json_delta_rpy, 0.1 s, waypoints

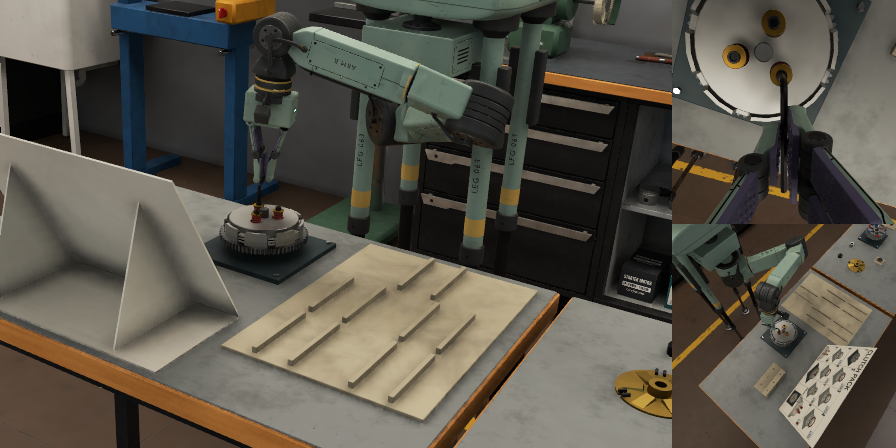R 577 -87 126, 2 -7 -100, 37 -93 7, 4. Base. Camera 1826 770 655, -80 -45 -38, -51 86 5

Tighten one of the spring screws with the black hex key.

{"arm": {"position": {"x": 0.5, "y": 27.0, "z": -1.1}, "rotation": {"roll": 0.5, "pitch": 0.2, "yaw": -39.8}, "grip": 0.00}, "base": {"forward": -0.3, "left": 0.0, "turn_left": 0.0}}
